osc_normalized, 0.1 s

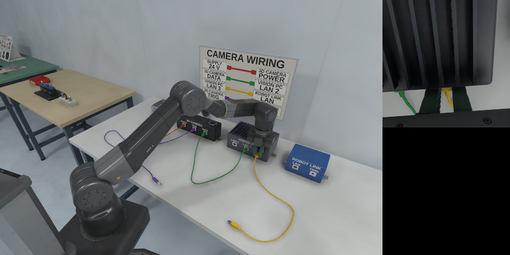R 572 -496 48, -1 1 -100, -27 -96 0, 14. Base. Camera -286 -492 727, 78 30 -54, 35 -94 -2

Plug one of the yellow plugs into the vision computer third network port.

[0.002, 0.000, 0.001, 0.000, 0.000, 0.000, 0.91, 0.000, 0.000, 0.000]
